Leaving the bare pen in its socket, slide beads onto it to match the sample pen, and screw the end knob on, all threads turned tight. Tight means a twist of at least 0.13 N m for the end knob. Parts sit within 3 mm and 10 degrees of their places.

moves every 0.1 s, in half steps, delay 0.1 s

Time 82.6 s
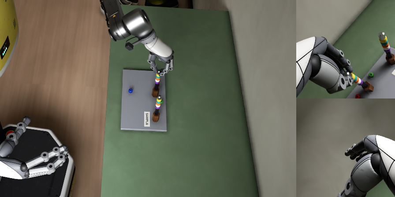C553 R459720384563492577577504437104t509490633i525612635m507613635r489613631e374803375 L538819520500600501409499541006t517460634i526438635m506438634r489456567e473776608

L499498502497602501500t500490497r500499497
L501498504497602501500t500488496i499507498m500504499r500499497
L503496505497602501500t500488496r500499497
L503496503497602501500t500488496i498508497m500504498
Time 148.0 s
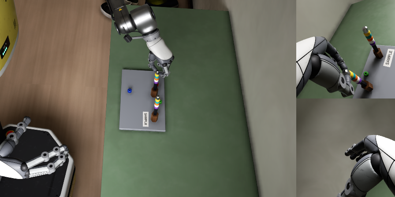C553 R459720384563493577577504437104t509490633i525612635m507613635r489613631e374803375 L538822520500600500424500565003t518462621i518434624m507452568r489453560e472771613

Lt499506500r500503507
Lt500503501i500499500m500500507r500502507
Lm500500506r500501506
Lm500500505
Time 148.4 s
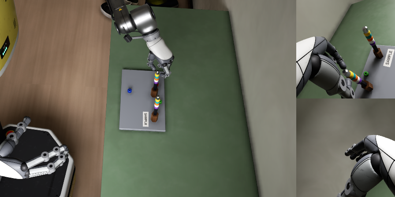C553 R459720384563493577577504437104t509490633i525612635m507613635r489613631e374803375 L538822520500600500424500565013t516469622i518428624m507452576r489456568e472771613

hold
Lm500500502r500500501
hold
L497500501500516500500
L498500499500540500500
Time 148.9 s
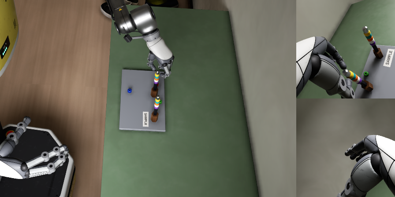C553 R459720384563493577577504437104t509490633i525612635m507613635r489613631e374803375 L538822520500600500425500566012t516469622i518429624m507453580r489457571e473770613

L499498502500540500500
L499496502500522500500
hold
hold
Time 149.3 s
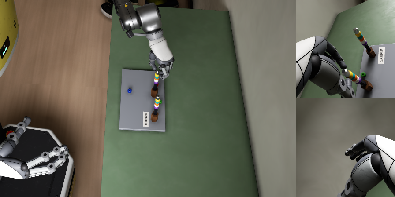C553 R459720384563493577577504437104t509490633i525612635m507613635r489613631e374803375 L538822520500600501440500580012t516469622i518429624m507453580r489457571e475765614

hold
hold
Lt500498500i500502500
Lt501495500i501505500
Lt501495500i501505500
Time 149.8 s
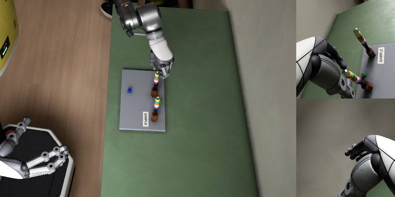C553 R459720384563493577577504437104t509490633i525612635m507613635r489613631e374803375 L538822520500600501441500581011t517468622i518430624m507453580r489457571e475765614

Lt501495500i501505500
Lt501495500i500505500
Lt501495500i500505500
Lt500499500i500501500
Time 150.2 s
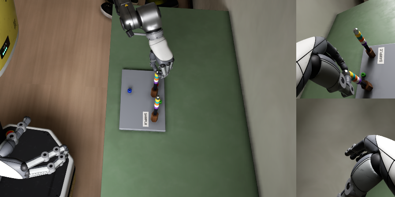C553 R459720384563493577577504437104t509490633i525612635m507613635r489613631e374803375 L538822520500600501441500581002t518462623i519436625m507453580r489457571e475765614

Lt501489496i502511494m500500499r500500499
Lt502479490i504522487m500500496r500500497
Lt503471485i506528481
Lt503471485m500500497r500500497
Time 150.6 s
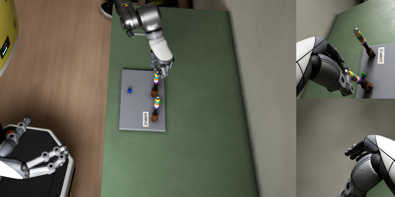C553 R459720384563493577577504437104t509490633i525612635m507613635r489613631e374803375 L538822520500600501441500580000t518461622i520437624m507453577r489457569e475765614

Lt504470484i506528481m500500497r500500497
Lt504470484i506528481m500500497r500500497
Lt503472486i506526483m500500497r500500497
Lt502477489i504522487m500500497r500499497
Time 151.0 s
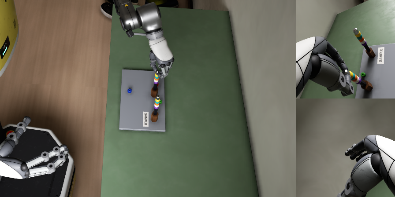C553 R459720384563493577577504437104t509490633i525612635m507613635r489613631e374803375 L538822520500600501441499581000t518461622i519437624m507453574r489456565e475765614

L497498501500502500500t501483493i503517491m500500497r500499497
L497500501500516500500t501486494i502514493m500500497r500499497
L497500501498528499500t501486494m500500497
L499498502497522501500t501486494m500499498r500499498
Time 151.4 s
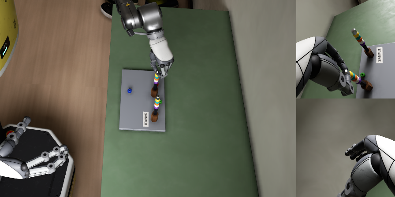C553 R459720384563493577577504437104t509490633i525612635m507613635r489613631e374803375 L538822520500600501447499585000t518461622i519436624m507453570r489455562e476764614

Lt501486494m500499498r500498499
L497498501t501483493i503518491
Lt501480491i504520488
L497498501500502500500t502476488i505524485
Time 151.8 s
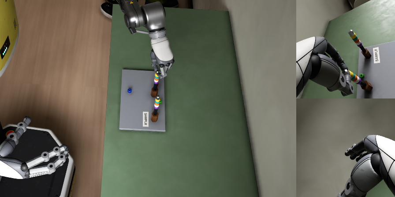C553 R459720384563493577577504437104t509490633i525612635m507613635r489613631e374803375 L538822520499600500452500588001t518461622i518436624m507452567r489453560e477761614

L498500499500516500500t503473486i506527482
L498500499501528498500t503471484i506529480
L497498501500522500500t503471484
Lt503471484
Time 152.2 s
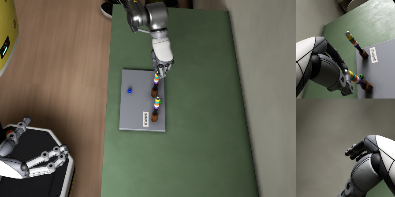C553 R459720384563493577577504437104t509490633i525612635m507613635r489613631e374803375 L538822520500600500464500593001t518461622i519436624m507452567r489453560e479758613

Lt503471484
Lt503471484
L497498501500504500500t503471484
L497500501500516500500t503471484
L497500501500530500500t503471484
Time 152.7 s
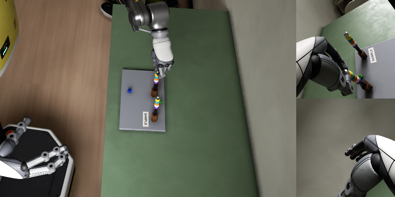C553 R459720384563493577577504437104t509490633i525612635m507613635r489613631e374803375 L538822520499600500465500594001t518461622i519436624m507452567r489453560e479758613

L497500501500538500500t503471485
L496498499500538500500t503472485
L496498499500524500500t503472486e516490484
Lt503472486
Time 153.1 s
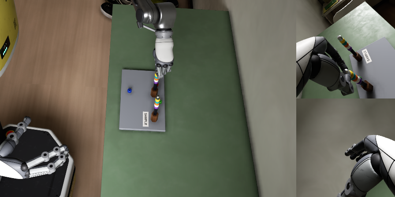C553 R459720384563493577577504437104t509490633i525612635m507613635r489613631e374803375 L538822520500600500488500599000t518460622i519436624m507452567r489453560e482755611

Lt503472486
Lt502472486
Lt502472486
L496498501502502501500t502472486
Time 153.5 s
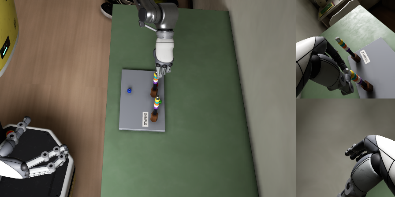C553 R459720384563493577577504437104t509490633i525612635m507613635r489613631e374803375 L538822520500600499492501600000t518459622i519437624m507452567r489453560e483754610

L496498501502510501500t502472486
L496498501500516500500t502472486
L496498501500512500500t502472486i507529480
Lt502472486
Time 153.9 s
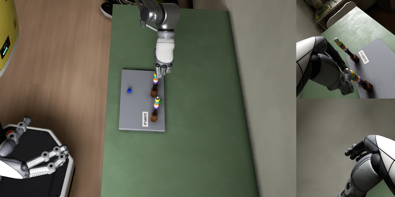C553 R459720384563493577577504437104t509490633i525612635m507613635r489613631e374803375 L538822520500600499498501600000t518459622i519437624m507452567r489453560e484754609

Lt502472486
Lt502473486i507529479
Lt502473486
L497500501501510498500t502473486
L497498501501518498500t502473486
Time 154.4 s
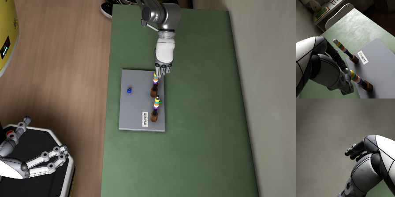C553 R459720384563493577577504437104t509490633i525612635m507613635r489613631e374803375 L538822520500600499500501600000t518459622i519437624m507452567r489453560e484754609

L496498501502514501500t502473486
Lt502473486
Lt502473486
Lt502473486
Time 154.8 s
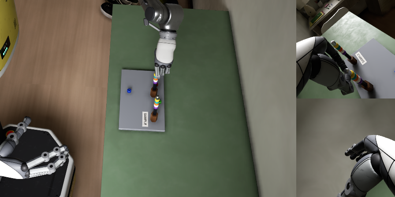C553 R459720384563493577577504437104t509490633i525612635m507613635r489613631e374803375 L538822520500600499508501600000t518459622i519437624m507452567r489453560e485754607

Lt501479490i505523485
Lt500493497i502509496
Lt500501500i500499500
hold
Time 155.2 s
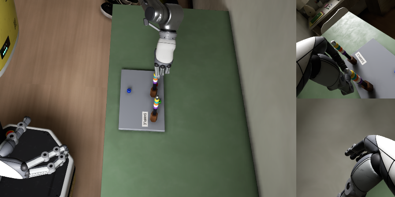C553 R459720384563493577577504437104t509490633i525612635m507613635r489613631e374803375 L538822520499600500508500600000t518460622i519436624m507452567r489453560e485754607

Lt500501500i500499500
Li500499500
Lt500503500i500497500
Lt499507500i499493499m500501504r500501503
